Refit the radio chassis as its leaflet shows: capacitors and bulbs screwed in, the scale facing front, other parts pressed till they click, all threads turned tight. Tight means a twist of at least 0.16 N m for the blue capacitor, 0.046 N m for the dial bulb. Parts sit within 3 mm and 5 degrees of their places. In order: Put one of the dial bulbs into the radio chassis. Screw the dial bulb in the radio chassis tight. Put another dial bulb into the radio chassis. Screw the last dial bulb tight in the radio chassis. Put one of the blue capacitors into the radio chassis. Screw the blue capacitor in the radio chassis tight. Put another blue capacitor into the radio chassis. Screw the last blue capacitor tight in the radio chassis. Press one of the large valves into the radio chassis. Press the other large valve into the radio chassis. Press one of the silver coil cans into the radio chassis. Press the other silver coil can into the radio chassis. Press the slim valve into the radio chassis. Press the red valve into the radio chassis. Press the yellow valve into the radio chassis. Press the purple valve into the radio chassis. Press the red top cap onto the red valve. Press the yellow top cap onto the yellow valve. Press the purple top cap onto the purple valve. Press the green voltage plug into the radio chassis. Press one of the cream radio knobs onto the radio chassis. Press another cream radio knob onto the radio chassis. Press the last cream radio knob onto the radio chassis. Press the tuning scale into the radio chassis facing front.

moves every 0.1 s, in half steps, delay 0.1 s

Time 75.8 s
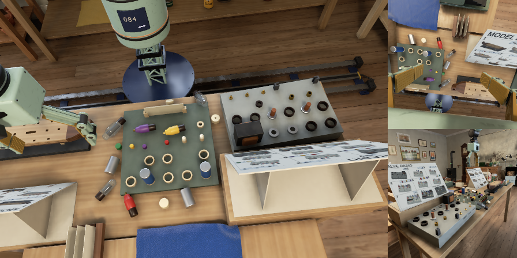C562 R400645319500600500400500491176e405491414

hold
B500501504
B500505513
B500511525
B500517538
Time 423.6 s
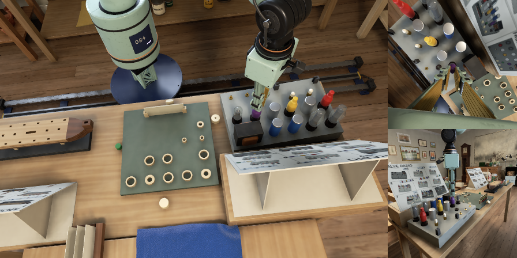C562 R537680368500600500441499419014e471529441

hold
hold
hold
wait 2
R500488500
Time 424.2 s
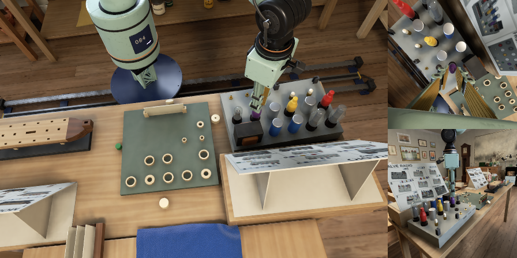C562 R537680368500600500441500419026e471529441

R498474500
R493454497500498500500
R484444490500496500509
R454442477500492500500
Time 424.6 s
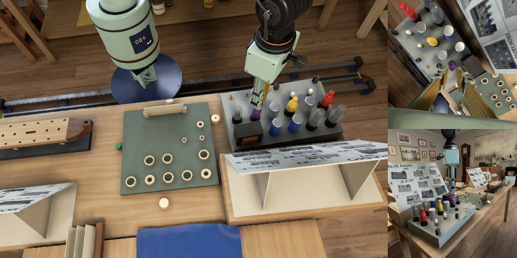C562 R536673368500600499442500418026e469527442

R425448463500488500500
R402460455502484500500
R391472453502482502500
R383484452500482502500
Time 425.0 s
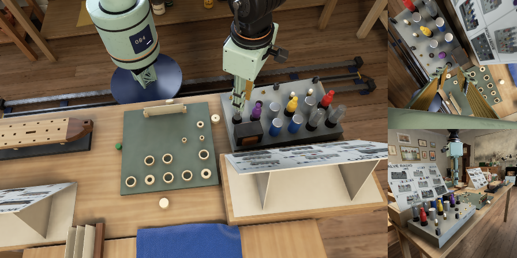C562 R518663360501600500451500413035e458520443

R382492458500482502500
R380498460500482502500
R377502465499482504500
R376506469499480504500
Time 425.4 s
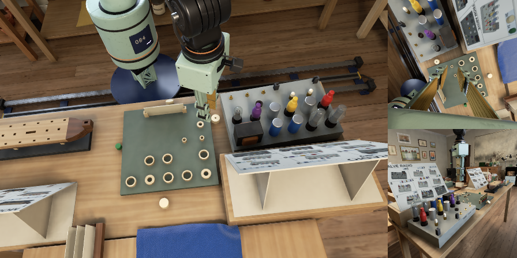C562 R492661351502600500464501407035e444516440

R377510475499480504500
R375518479499482504500
R376522485499482504500
R375526490499480504500
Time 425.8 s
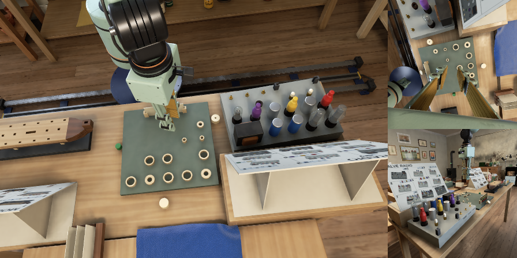C562 R465664346502600500478500403035e430513437

R375530494499480504500
R378536497499480504500
R381544501501482504500
R386554506501482504500
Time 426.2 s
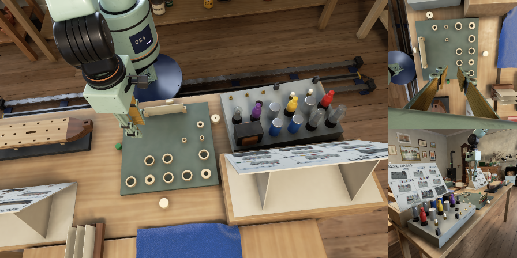C562 R441670344502600499491500400035e417512435

R392562509499482504500
R407572511499484504500
R423576512499488504500
R445576509499492504500
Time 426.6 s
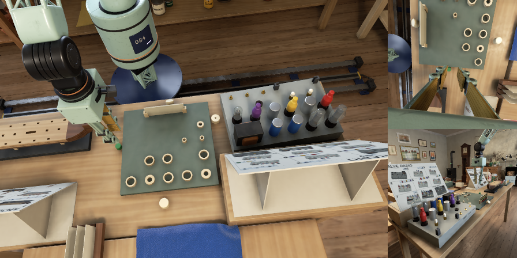C562 R418683346502600500505500400035e406515429

R465570508499494504500
R483564505
R492552501499498504500
R496536501
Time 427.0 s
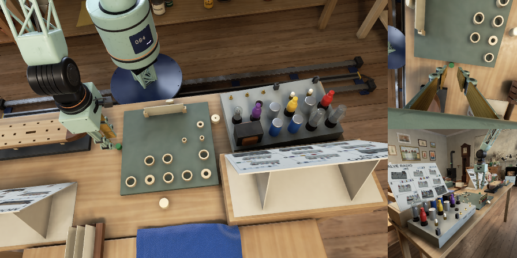C562 R409700348501600500510500400035e403521421

R500522500
R500510500
hold
hold
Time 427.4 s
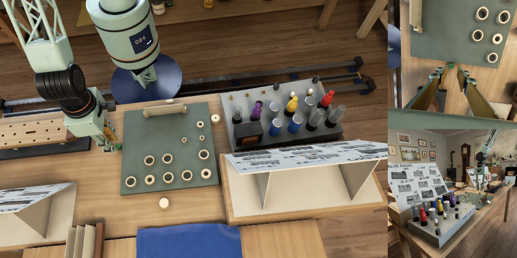C562 R408704348500600500510500401035e403524417

hold
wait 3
R500508502
R501516504
R501528506
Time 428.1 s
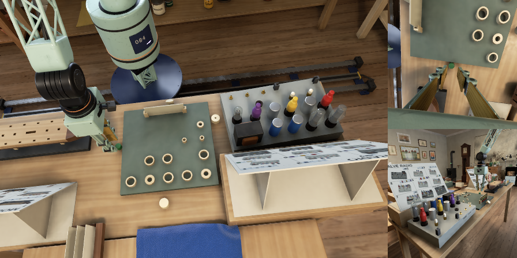C562 R408705348500600499510499401035e403524417

R501534504
R500532502
R500520502
R500508500
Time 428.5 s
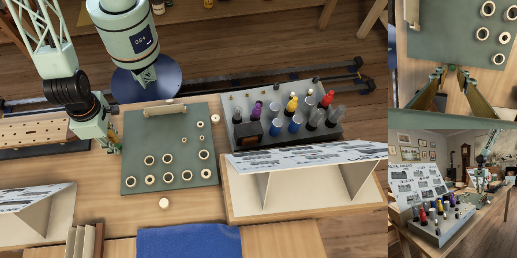C562 R408711349500600500510500401035e404528413

hold
hold
R500500502500500500465
hold
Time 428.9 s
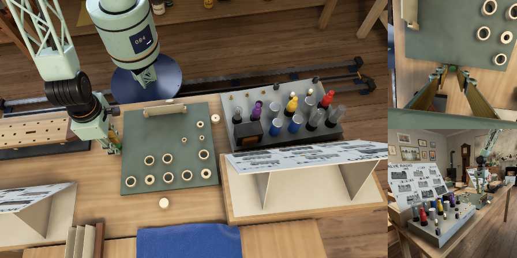C562 R408712349500600499510499401035e404528413

R500500500
hold
hold
hold
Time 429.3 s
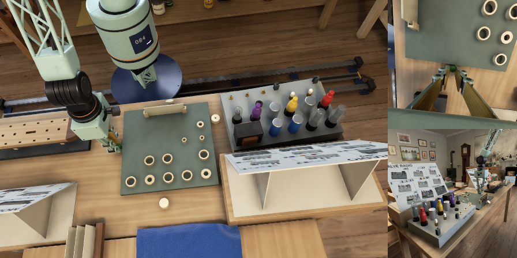C562 R408712349500600499510499401020e404528413

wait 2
R500490500
R500476500
R502454502
R507436503
R524418510502504500500
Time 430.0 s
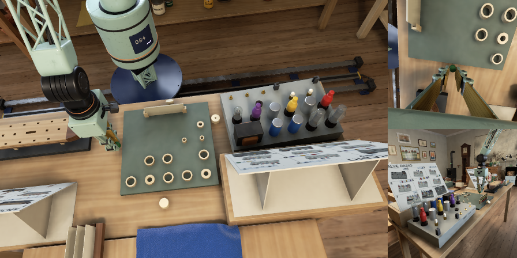C562 R409707349500600499510499401020e404525416

R545408517502506500500
R569410527502506500500
R587416537502508500500
R598428543504510499500
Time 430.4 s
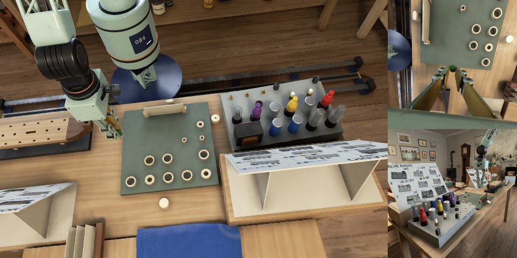C562 R415690352500600498507498400020e408514430

R605438548504512497500
R611450547504512497500
R613456549504512497500
R616464544503514495500
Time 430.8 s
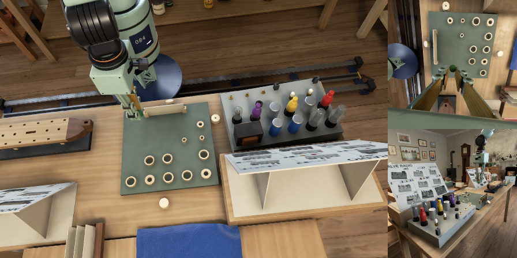C562 R440674363498600498498498400020e418506445

R620470542503514495500
R625478535503514495500
R628486530503514495500
R630494526503512495500
